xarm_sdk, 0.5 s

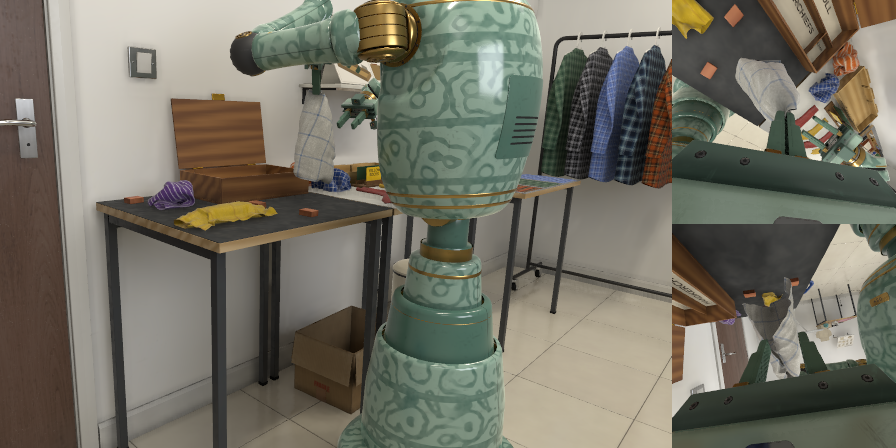R 466 -161 1039, -16 85 -50, -98 -19 0, 40. L 450 -1 1137, 23 -29 -93, 52 -78 36, 2. Base. Camera -597 1108 1094, 64 -74 -22, -75 -66 4
right.set_servo_cartesian([466.1, -160.7, 1039.5, -179.6, 59.7, -79.0])
right.set_gripper_position(307)
left.set_servo_cartesian([450.4, -0.7, 1136.8, 158.7, -1.6, 34.3])
left.set_gripper_position(13)
base.move(0.0, 0.0, 0.0)

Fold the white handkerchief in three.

right.set_servo_cartesian([470.1, -160.4, 1043.6, -179.7, 61.4, -75.4])
left.set_servo_cartesian([453.0, 0.7, 1136.3, 160.8, -6.9, 16.4])
left.set_gripper_position(22)
base.move(0.0, -0.1, 0.0)
